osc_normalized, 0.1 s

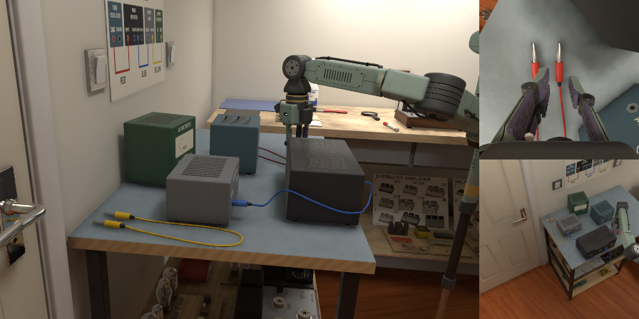R 789 -130 47, -2 5 -100, 93 37 0, 28. Base. Camera 1240 902 386, -25 -92 -31, -97 25 4

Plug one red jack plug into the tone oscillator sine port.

[0.001, 0.002, -0.041, 0.000, 0.000, 0.000, 0.54, 0.000, 0.000, 0.000]
